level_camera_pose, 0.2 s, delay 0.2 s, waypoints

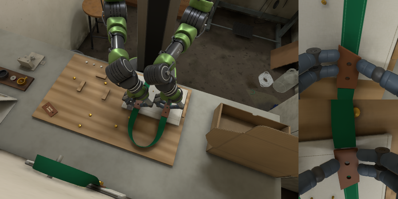R -5 746 358, -1 100 -1, -95 -1 31, 21, tips 0 -19 129, 12 19 131, -12 19 131. L 130 745 352, 0 100 1, 95 0 -30, 21, tips 0 19 129, 12 -19 130, -12 -19 131. Base. Camera 800, 6 89 46, 100 -7 0
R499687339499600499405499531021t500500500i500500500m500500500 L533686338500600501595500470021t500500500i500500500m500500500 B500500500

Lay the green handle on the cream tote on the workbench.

R499687340499600500405499531007t500509495i500492496m500492496 L533687338500600501595500470007t500490494i500508496m500508496
